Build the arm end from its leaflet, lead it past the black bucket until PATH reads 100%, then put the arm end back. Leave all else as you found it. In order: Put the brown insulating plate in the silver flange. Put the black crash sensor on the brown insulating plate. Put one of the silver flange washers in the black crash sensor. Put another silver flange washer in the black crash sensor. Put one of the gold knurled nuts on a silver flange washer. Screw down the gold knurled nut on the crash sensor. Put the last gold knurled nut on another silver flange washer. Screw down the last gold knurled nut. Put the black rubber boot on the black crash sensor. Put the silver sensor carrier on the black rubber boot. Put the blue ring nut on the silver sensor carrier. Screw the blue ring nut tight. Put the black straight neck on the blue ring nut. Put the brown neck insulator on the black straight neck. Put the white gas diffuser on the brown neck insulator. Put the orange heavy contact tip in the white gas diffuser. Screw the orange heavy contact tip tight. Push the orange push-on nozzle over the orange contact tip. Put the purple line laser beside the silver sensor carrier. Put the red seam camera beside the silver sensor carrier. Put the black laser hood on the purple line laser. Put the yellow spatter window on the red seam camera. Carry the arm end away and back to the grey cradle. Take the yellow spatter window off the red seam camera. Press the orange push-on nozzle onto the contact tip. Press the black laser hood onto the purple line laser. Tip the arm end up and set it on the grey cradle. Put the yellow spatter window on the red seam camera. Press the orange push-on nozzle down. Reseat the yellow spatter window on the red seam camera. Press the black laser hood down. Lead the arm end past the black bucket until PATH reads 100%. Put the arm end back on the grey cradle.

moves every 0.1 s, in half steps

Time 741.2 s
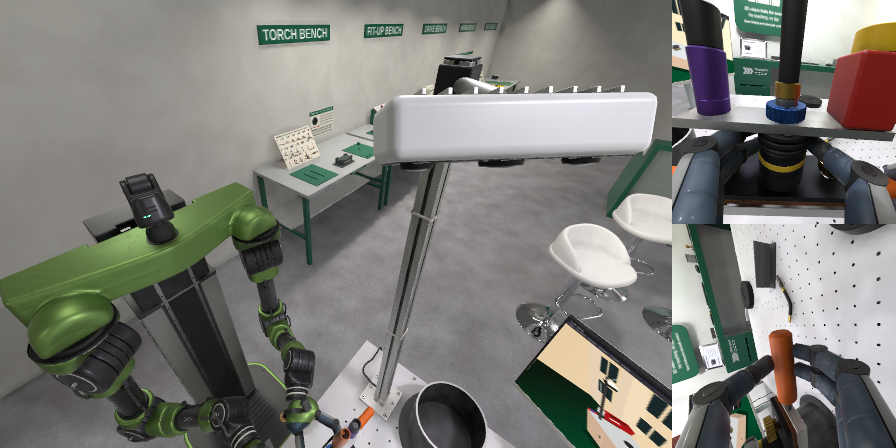C536 R476720284556555438461583540017t500482644i512516646m488516645e361741336 L504708305566517427426499432039t500528644i512471646m488472647e442742422

R498488503e503490499 L496480502e502490497
R499478502e503480499 L496470502e502478497
R499468502e503466499 L498458503e501466498
R499456502e503456499 L496448502e501456498
R498446503e503448499 L495438504e502448497
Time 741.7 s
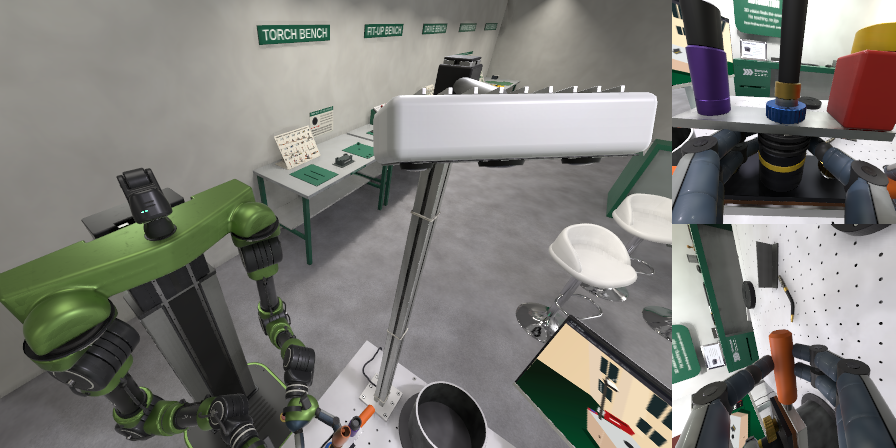C536 R476716284556555439461583540017t500482644i512516646m488516645e361738336 L504704305566517427426499433039t500528644i512471646m488472647e442738422

R498436503e506444499 L495430504e503444495
R499430502e508442498 L495422504e506442492
R499432502e508442498 L496424502e506442492
R499436502e507442500 L496428502e505442493
R499440502e506442499 L496432502e502442497
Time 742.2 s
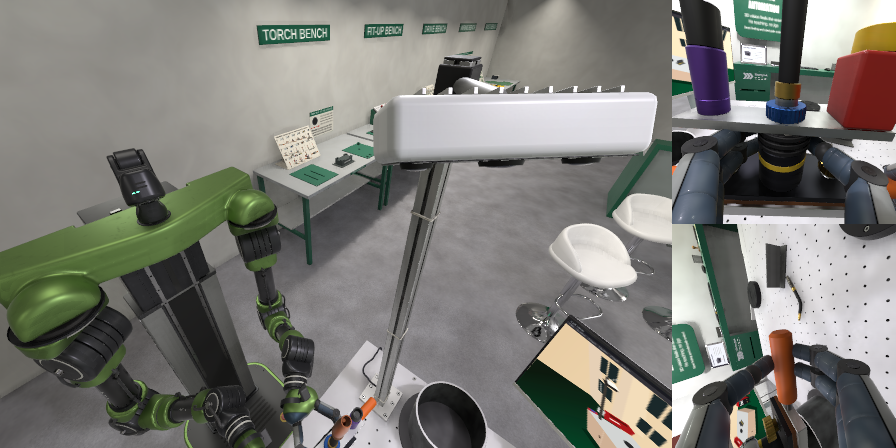C536 R476703284556556439461583540017t500482644i512516646m488516645e362727335 L504692305566517427426499433039t500528644i512471646m488472647e443728421

R499440502e504442501 L495432504e502442497
R498438503e504442501 L495430504e502442497
R498440503e503442499 L495432504e502442497
R498442503e503442499 L495434504e501442498
R499442502e503442499 L496434502e502442497
